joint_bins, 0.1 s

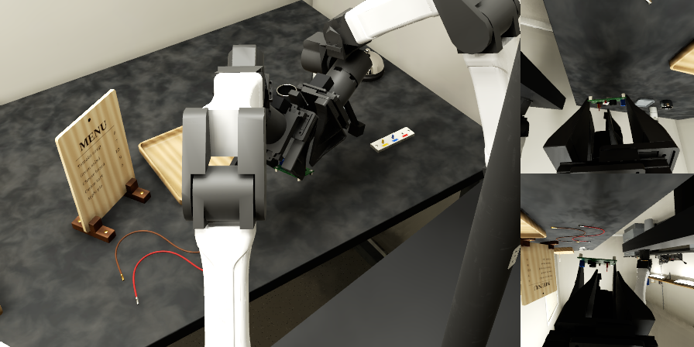R joints 6 23 104 61 23 -89, 370 -126 125, -16 91 -38, -98 -10 16, 30. L joints 43 37 74 42 62 -30, 381 -88 112, -4 -62 -79, 98 13 -15, 59. Camera -258 489 903, 57 -46 -68, -66 -75 -4

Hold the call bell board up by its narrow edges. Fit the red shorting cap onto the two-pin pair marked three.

128 128 128 128 128 128 221 128 128 128 128 128 128 166
